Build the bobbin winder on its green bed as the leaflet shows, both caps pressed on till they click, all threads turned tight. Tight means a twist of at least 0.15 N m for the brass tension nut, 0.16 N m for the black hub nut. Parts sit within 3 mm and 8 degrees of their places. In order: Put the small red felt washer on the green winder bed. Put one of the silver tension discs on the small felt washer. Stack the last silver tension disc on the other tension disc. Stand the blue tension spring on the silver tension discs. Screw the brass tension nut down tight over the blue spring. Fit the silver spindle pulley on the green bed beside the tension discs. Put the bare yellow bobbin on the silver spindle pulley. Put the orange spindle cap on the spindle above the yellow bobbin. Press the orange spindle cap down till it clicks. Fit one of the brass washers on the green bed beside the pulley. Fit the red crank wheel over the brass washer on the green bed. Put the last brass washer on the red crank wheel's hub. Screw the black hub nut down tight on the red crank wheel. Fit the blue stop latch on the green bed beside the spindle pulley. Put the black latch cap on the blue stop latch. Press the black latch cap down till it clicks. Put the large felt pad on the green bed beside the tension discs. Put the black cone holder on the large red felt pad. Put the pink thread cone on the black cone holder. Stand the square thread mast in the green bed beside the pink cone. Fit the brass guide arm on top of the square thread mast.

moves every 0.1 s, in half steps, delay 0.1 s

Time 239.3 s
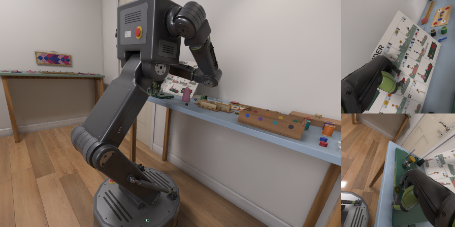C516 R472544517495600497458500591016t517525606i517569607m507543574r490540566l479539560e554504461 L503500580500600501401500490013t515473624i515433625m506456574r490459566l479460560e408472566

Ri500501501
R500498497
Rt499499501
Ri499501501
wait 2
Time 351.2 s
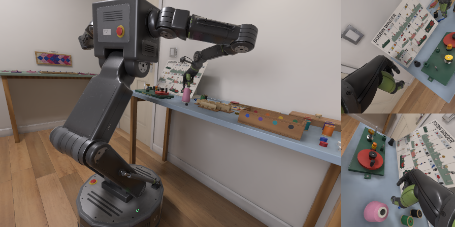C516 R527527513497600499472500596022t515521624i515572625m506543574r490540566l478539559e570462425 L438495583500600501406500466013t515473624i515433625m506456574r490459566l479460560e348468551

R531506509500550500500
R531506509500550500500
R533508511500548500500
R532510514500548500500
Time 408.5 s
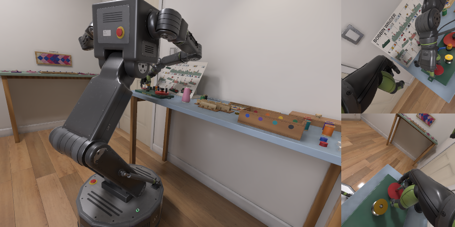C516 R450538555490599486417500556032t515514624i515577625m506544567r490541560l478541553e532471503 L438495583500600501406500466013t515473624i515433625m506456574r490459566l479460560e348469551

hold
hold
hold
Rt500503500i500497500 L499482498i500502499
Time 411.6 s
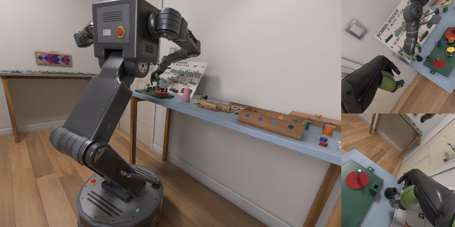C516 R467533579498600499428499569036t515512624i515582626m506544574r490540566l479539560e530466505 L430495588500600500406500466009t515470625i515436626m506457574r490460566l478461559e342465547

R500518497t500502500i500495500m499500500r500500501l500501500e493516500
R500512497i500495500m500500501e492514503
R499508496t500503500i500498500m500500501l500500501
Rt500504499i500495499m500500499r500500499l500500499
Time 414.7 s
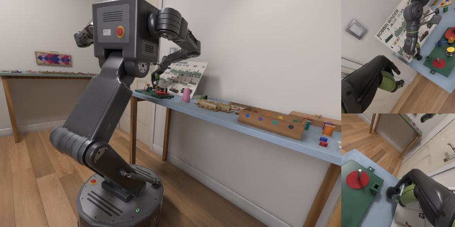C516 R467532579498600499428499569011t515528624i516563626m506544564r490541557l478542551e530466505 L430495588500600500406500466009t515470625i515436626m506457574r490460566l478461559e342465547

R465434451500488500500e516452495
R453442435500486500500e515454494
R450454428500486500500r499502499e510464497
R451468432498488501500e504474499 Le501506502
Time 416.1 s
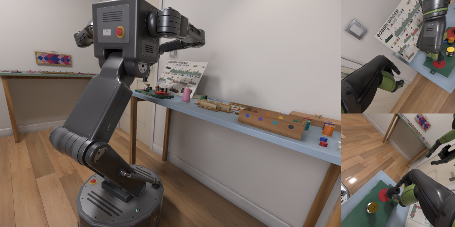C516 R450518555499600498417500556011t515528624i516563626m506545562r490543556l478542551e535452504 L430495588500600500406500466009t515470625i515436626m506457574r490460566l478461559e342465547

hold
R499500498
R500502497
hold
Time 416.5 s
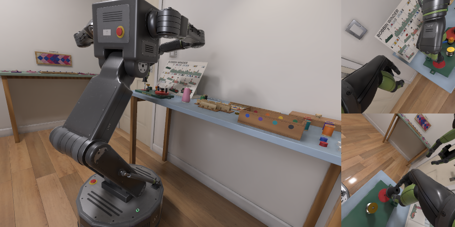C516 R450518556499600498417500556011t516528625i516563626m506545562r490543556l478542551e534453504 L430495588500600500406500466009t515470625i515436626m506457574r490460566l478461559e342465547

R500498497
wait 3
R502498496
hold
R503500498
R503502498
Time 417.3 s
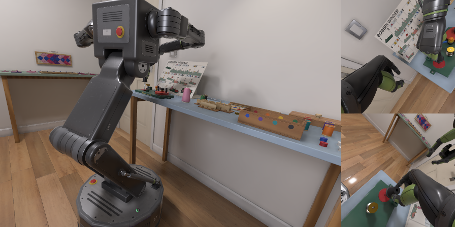C516 R450518556499600498417500556011t516528625i516563626m506545562r490543556l478542551e534453504 L430495588500600500406500466009t515470625i515436626m506457574r490460566l478461559e342465547

R502502496
R500502497
hold
R500502497
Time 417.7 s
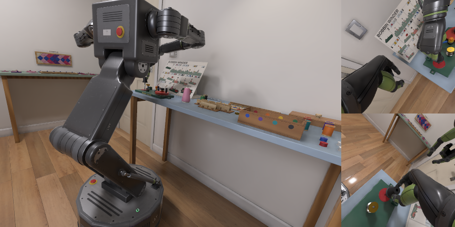C516 R451519556499600498418500557011t516528625i516563626m506545562r490543556l478542551e534454504 L430495588500600500406500466009t515470625i515436626m506457574r490460566l478461559e342465547

R500502497
R500502497
R500502497
R500504497
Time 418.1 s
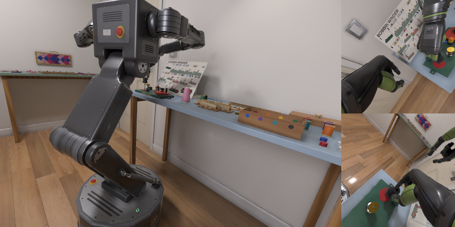C516 R451520556499600498418500557011t516528625i516563626m506545562r490543556l478542551e534454504 L430495588500600500406500466009t515470625i515436626m506457574r490460566l478461559e342465547

R500508497
R500510497
R500508497
R500508497
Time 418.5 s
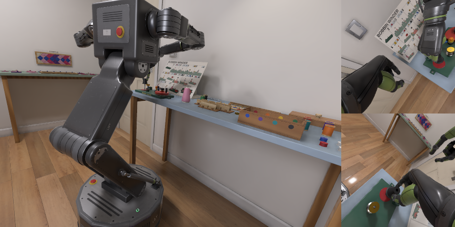C516 R451522556499600498418500557011t516528625i516563626m506545562r490543556l478542551e534455504 L430495588500600500406500466009t515470625i515436626m506457574r490460566l478461559e342465547

R500510497
R500510497
R502508496
R502508496
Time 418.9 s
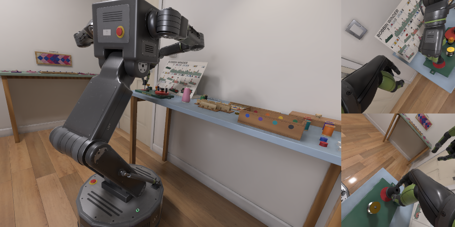C516 R450525556499600498418500557011t516528625i516563626m506545562r490543556l478542551e534457504 L430495588500600500406500466009t515470625i515436626m506457574r490460566l478461559e342465547

R500510497
R500510497
R500508497
R500508497
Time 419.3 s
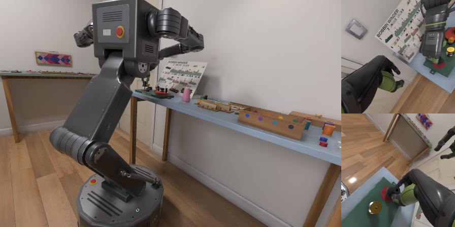C516 R451527556499600498418500557011t516528625i516563626m506545562r490543556l478542551e534459504 L430495588500600500406500466009t515470625i515436626m506457574r490460566l478461559e342465547

R500510497
R500510497
R500508497
R500508497
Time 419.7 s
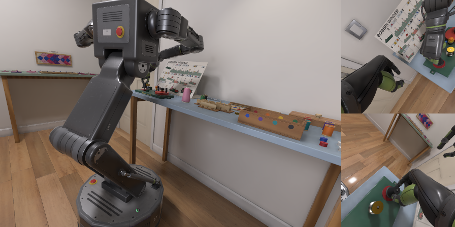C516 R451530556499600498418500557011t516528625i516563626m506545562r490543556l478542551e533460504 L430495588500600500406500466009t515470625i515436626m506457574r490460566l478461559e342465547

R500510497
R502510496
R502508496
R500506497e495496504
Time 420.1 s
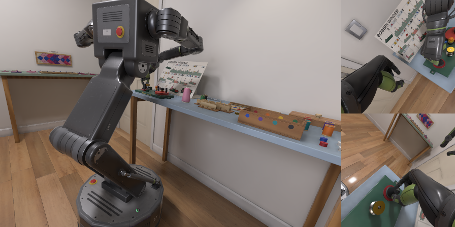C516 R450532556499600498418500557011t516528625i516563626m506545562r490543556l478542551e533462504 L430495588500600500406500466009t515470625i515436626m506457574r490460566l478461559e342465547

Rt501514496e495496504
hold
hold
hold
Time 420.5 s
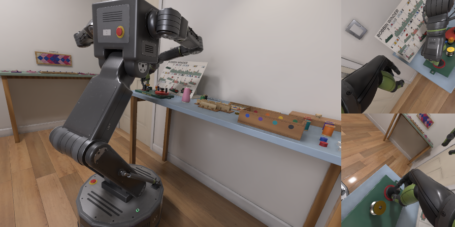C516 R450533556499600498418500557011t516528625i516563626m506545562r490543556l478542551e533461504 L430495588500600500406500466009t515470625i515436626m506457574r490460566l478461559e342465547

Rt501507498i501493498
Rt501500500i500499500
Rt500498500i500502500
Rt500496500i500504500
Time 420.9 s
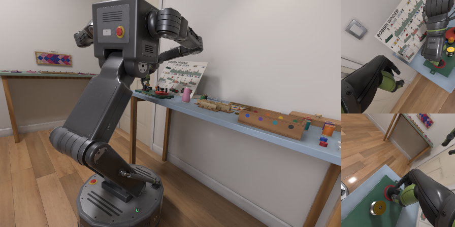C516 R450533556499600498418500557013t516527625i515564626m506545562r490543556l478542551e533462504 L430495588500600500406500466009t515470625i515436626m506457574r490460566l478461559e342465547

Rt500491499i500511499m500500502r500499502l500499501
Rt500486499i500516499m500499507r501496504l501497503
Rt500491500i500511500m500498508r500499505l500499504
Rm500499507r500499503l500499503
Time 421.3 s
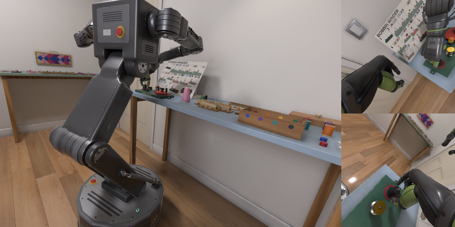C516 R450533556499600498418500557030t516515624i515578625m506544567r490541559l478540553e533462504 L430495588500600500406500466009t515470625i515436626m506457574r490460566l478461559e342465547

Rm500500505r500501504l500501504
Rl501499504
Rr500501503l501499504
Rm500500501r500500502
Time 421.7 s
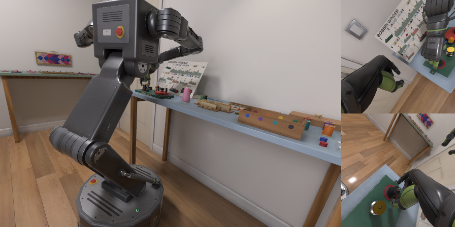C516 R450533556499600498418500557033t515514624i515580626m506543573r490541563l478539558e533462504 L430495588500600500406500466009t515470625i515436626m506457574r490460566l478461559e342465547

R500490497
R500474497r500499501
R505456494r500499501
R517444485
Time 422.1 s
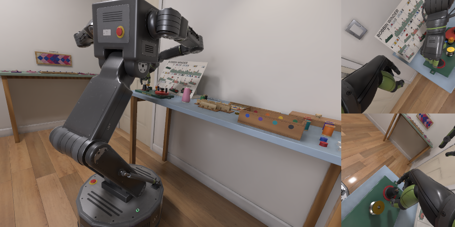C516 R451530555499600498418500557033t515514624i515580626m506543574r490541565l479539560e533460504 L430495588500600500406500466009t515470625i515436626m506457574r490460566l478461559e342465547

R540448466
R570464440e570468450
R591478421e583476427
R599486416e584482412
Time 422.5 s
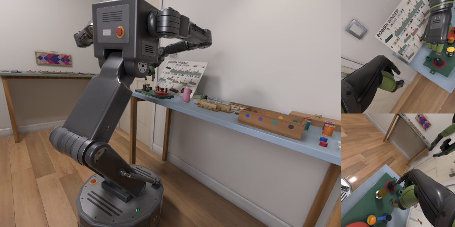C516 R462520547499600499418500557033t515514624i515580626m506543574r490540566l479539560e543453497 L430495588500600500406500466009t515470625i515436626m506457574r490460566l478461559e342465547

R601488414
R600490413
R600490413
R601490414
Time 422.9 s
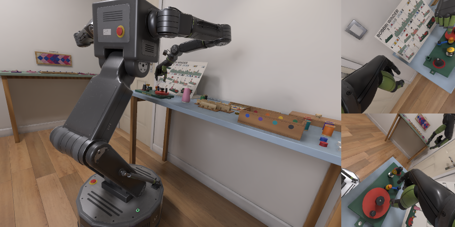C516 R484518529499600499418500557033t515514624i515580626m506543574r490540566l479539560e562450475 L430495588500600500406500466009t515470625i515436626m506457574r490460566l478461559e342464547

R601490414e541494362
R603492413e525498358
R598492417e513508357
R591494424e499508372
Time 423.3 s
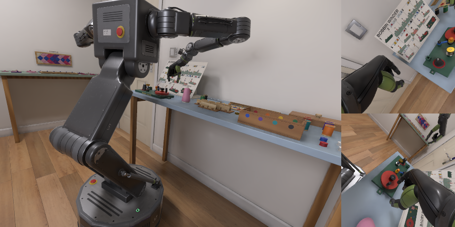C516 R506516511499600499418500557033t515514624i515580626m506543574r490540566l479539560e571450444 L430495588500600500406500466009t515470625i515436626m506457574r490460566l478461559e342465547

R579498432
R568502443
R551508458
R533514474499498498500
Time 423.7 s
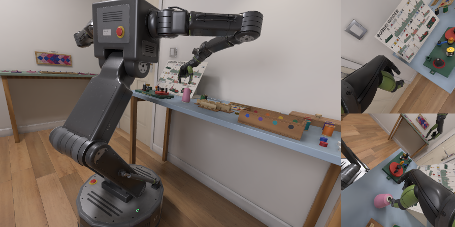C516 R523516498499600499417499556033t515514624i515580626m506543574r490540566l479539560e570452419 L430495588500600500406500466009t515470625i515436626m506457574r490460566l478461559e342465547

R518514484
R508510494500500500500
hold
R499500498
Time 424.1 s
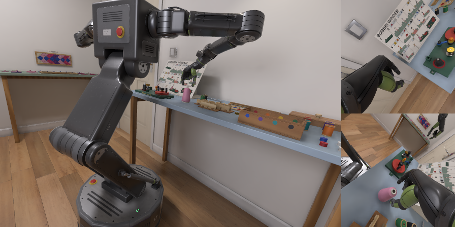C516 R526518496499600499417499556033t515514624i515580626m506543574r490540566l479539560e569453414 L430495588500600500406500466009t515470625i515436626m506457574r490460566l478461559e342465547

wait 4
R497498500
hold
hold
hold
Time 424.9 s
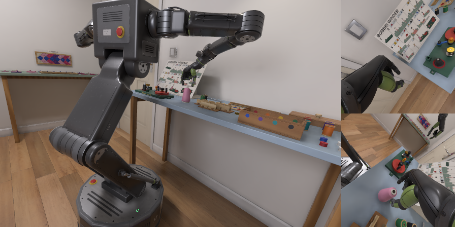C516 R526519496499600499417500556033t515514624i515580626m506543574r490540566l479539560e569453415 L430495588500600500406500466009t515470625i515436626m506457574r490460566l478461559e342465547

R499508498
R500518497
R500524497
R499524498
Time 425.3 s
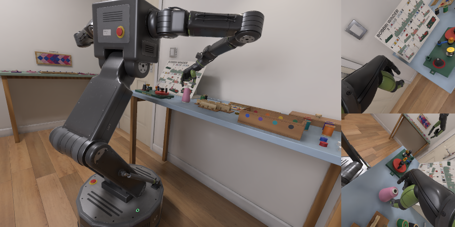C516 R526521496499600499417499556033t515514624i515580626m506543574r490540566l479539560e569454415 L430495588500600500406500466009t515470625i515436626m506457574r490460566l478461559e342465547

R499522498
R499516498
R500510497
R500504497
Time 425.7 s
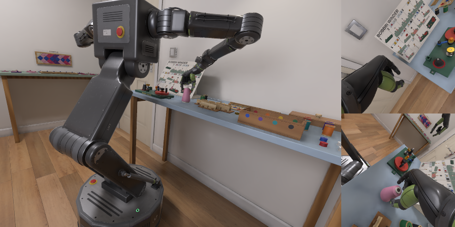C516 R526526496499600499417499556033t515514624i515580626m506543574r490540566l479539560e569455416 L430495588500600500406500466009t515470625i515436626m506457574r490460566l478461559e342465547

hold
R499500498
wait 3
Rt500505500i500495500
hold
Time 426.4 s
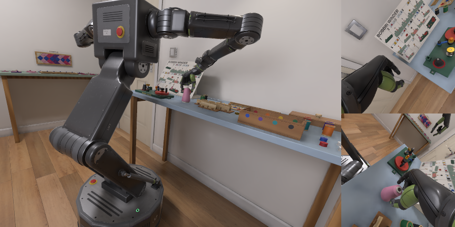C516 R526527496499600499417499556033t515514624i515580626m506543574r490540566l479539560e569455417 L430495588500600500406500466009t515470625i515436626m506457574r490460566l478461559e342465547

R500498500t500505500i500495500
Rt499504500i499494500
Rt499504500i499494500
Rt500504500i500493500
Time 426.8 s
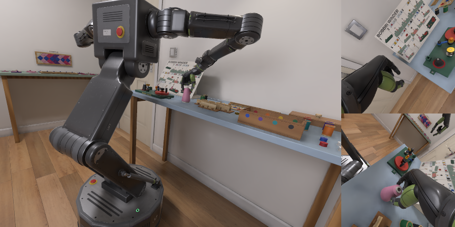C516 R526527496499600499417499556024t515519625i515574626m506543574r490540566l479539560e569455417 L430495588500600500406500466009t515470625i515436626m506457574r490460566l478461559e342465547

Rt500505500i500496500
Rt500502499i500495499
Rt500508498i501490497m500500499r500500499l500500499
Rt501513497i502485496m500500497r500500497l501500497
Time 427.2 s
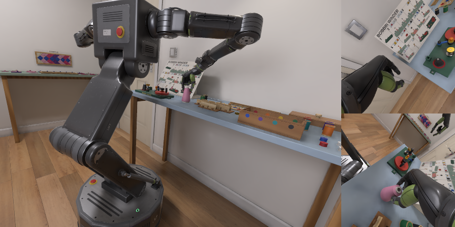C516 R526527496499600499417499556020t515521624i515570626m507543574r490540566l479539560e569455417 L430495588500600500406500466009t515470625i515436626m506457574r490460566l478461559e342465547

Rt501516497i502485496
Rm500500497r500500497l501501497
Rm500500497r500500497l501500497
Rt502511498i502490498m500500497l500500498
